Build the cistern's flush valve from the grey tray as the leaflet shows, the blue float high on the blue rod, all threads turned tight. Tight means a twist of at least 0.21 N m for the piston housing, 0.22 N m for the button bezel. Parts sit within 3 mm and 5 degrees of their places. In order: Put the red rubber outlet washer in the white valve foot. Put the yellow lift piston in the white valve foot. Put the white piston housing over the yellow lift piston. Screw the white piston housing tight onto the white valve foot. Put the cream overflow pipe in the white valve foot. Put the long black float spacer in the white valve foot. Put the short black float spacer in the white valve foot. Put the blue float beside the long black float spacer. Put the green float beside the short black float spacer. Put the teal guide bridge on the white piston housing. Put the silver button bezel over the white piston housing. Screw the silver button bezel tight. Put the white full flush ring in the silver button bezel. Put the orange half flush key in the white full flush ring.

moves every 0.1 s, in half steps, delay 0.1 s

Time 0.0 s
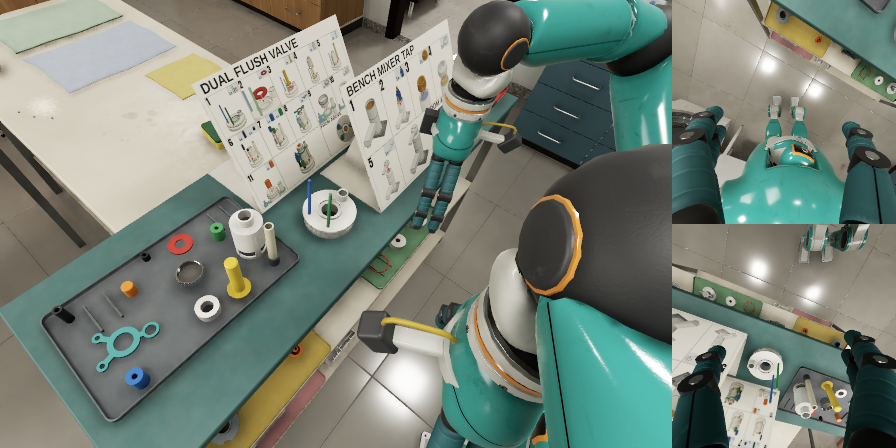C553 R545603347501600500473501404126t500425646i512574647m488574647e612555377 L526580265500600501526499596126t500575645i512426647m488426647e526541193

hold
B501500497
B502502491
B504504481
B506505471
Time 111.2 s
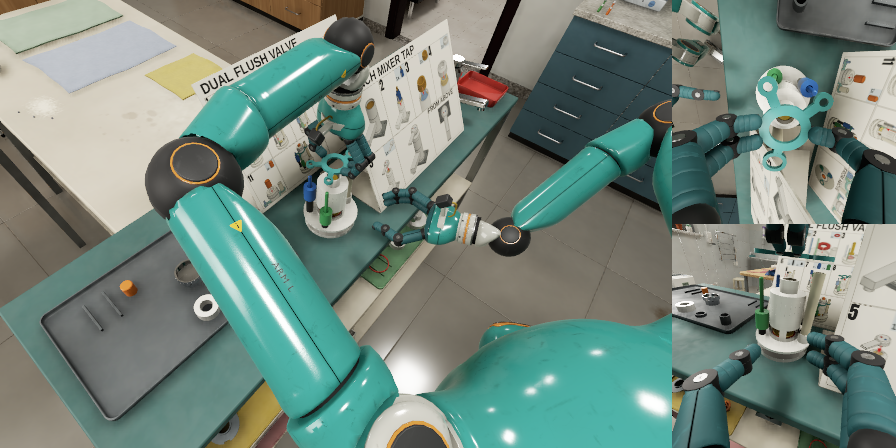C553 R534643364410524537534486593050t500466646i512533647m488533646e641584368 L506621377499600502420498560044t500533630i512471631m488471630e468568312

L498524502
L498526500
L500520500
L500520500
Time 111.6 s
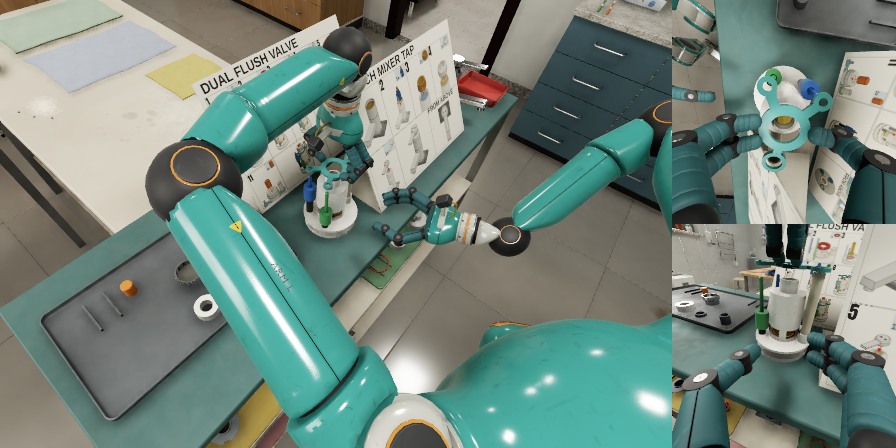C553 R534643364410524537534486593050t500466646i512533647m488533646e641584368 L506626377499600502419498559044t500532630i512471631m488471631e468570313

L500524500
L500526500
L500526500
L500524500
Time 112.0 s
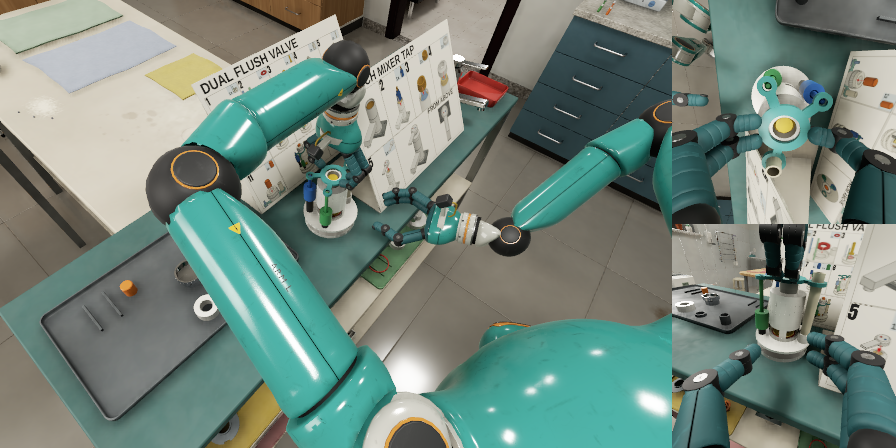C553 R534643364410524537534486593050t500466646i512533647m488533646e641584368 L506631377499600502419498559044t500532630i512470631m488471631e467572313

L500522500
hold
L500504500
hold
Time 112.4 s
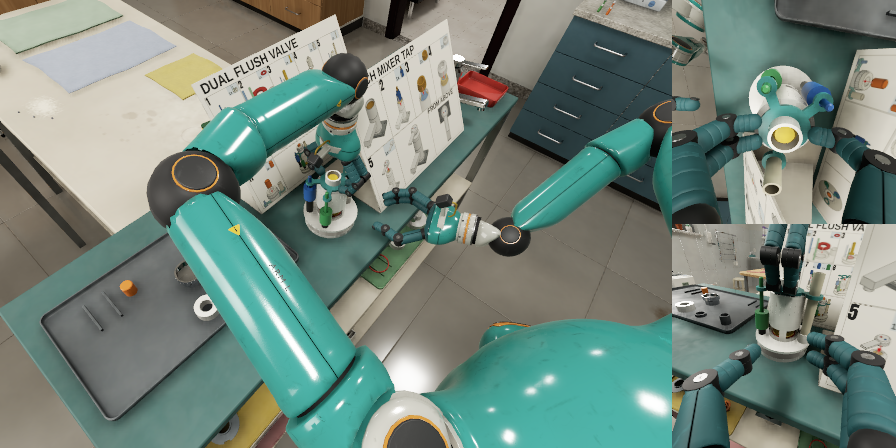C553 R534643364410524537534486593050t500466646i512533647m488533646e641584368 L506634377499600502419498559044t500532630i512471631m488471631e467573313

hold
Lt500498499i500502499m500501500
Lt500499500i500501500m500501500
Lt500501501i500498500m500498500
Lt500503504i500497500m500497500
Lt500503505i500496501m500496501
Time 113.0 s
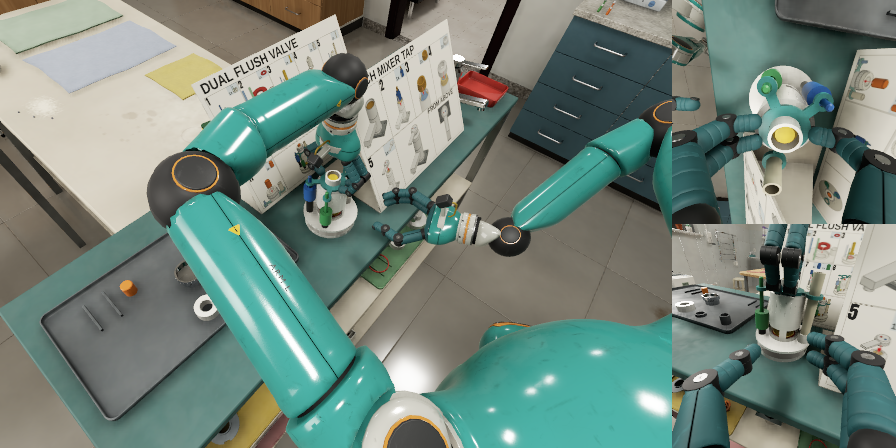C553 R534643364410524537534486593050t500466646i512533647m488533646e641584368 L506634377499600502419498559047t500534631i512469631m488470631e466573313

hold
hold
Lt500503501
L500498500
L500484500t500503500
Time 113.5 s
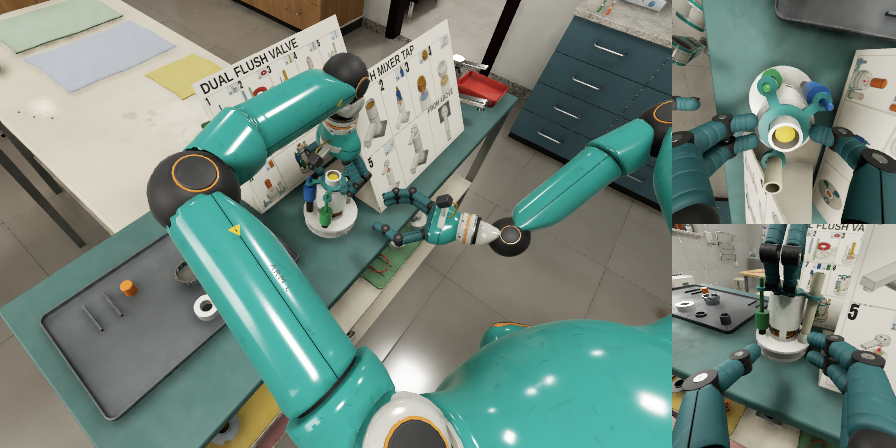C553 R534643364410524537534486593050t500466646i512533647m488533646e641584368 L506634377498600503419497559050t500534633i512467632m488467632e467573313

L500474502t500501499
L500470500t500498498i500498502m500498502
L500478500t500498499
L500488500t500499500m500499502
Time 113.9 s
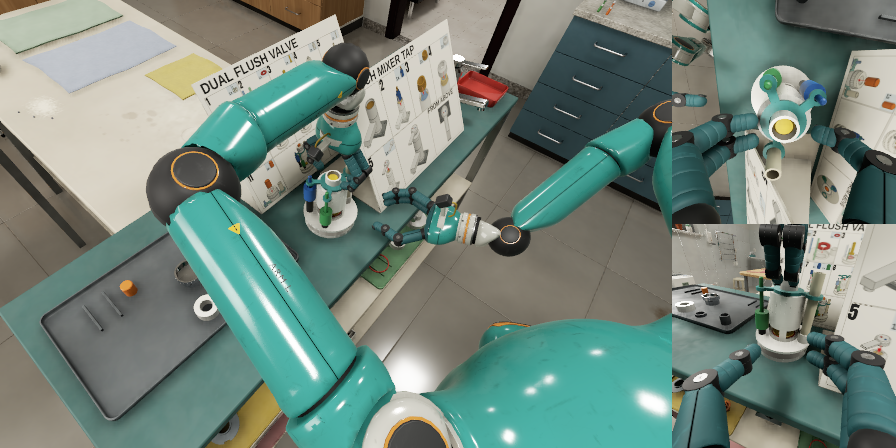C553 R534643364410524537534486593050t500466646i512533647m488533646e641584368 L506629377499600502419498559052t500535633i512466633m488466633e467571313

hold
Lt500501500
Li500501500
Lt500502502i500499502m500498502
Lt500510508i500490508m500490508
Lt500523513i500476513m500476513
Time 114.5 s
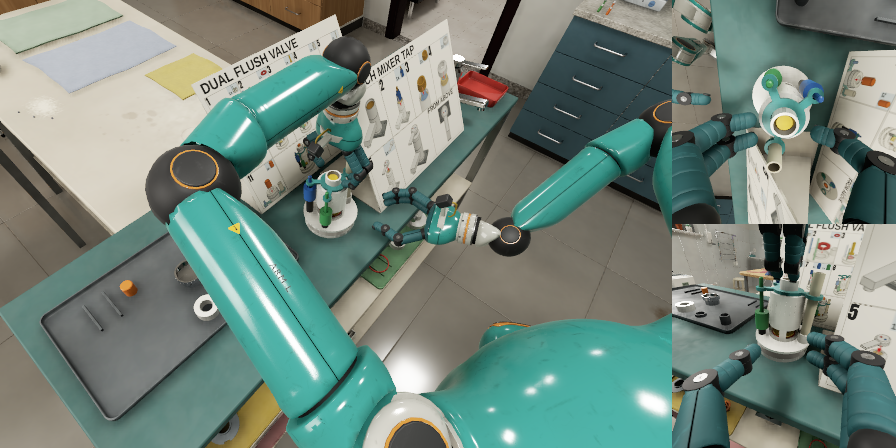C553 R534643364410524537534486593050t500466646i512533647m488533646e641584368 L506628377499600502419498559055t500537634i512464635m488464635e467571313

Lt500533510i500467510m500467510
Lt500524505i500473504m500473504
Lt500513501i500485500m500485500
Lt500507499
